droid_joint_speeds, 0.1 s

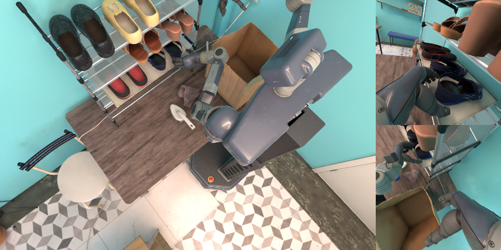R joints 45 102 -81 63 103 -104 -3, 497 -297 525, -59 -19 -78, 69 38 -61, 96, tips 15 -12 123, 21 105 124, 4 106 125, -13 107 122, -28 102 103. L joints -30 36 -29 70 -49 -103 149, 557 -6 350, 81 -2 -58, -5 -100 -3, 81, tips 15 1 124, 21 -94 125, 4 -95 125, -13 -95 122, -28 -96 107. Torso joints 761. Base. Camera -4 494 1467, 20 -23 -95, -65 -76 5

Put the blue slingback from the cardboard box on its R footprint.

[0.00, 0.00, 0.00, 0.00, 0.00, 0.00, 0.00, 0.00, 0.000, 0.000, 0.000, 0.000, 0.000, 0.000, 0.000, 0.000, 0.000, 0.000, 0.000, 0.000, 0.000, 0.000, 0.000, 0.28, -0.56, -0.40, 1.05, -0.16, -0.16, -0.39, 0.05, 0.000, 0.055, -0.005, 0.000, -0.045, 0.000, 0.000, -0.061, 0.000, 0.000, -0.055, 0.000, 0.001, -0.040, -0.021, 0.001, 0.000, 0.000, 0.00]
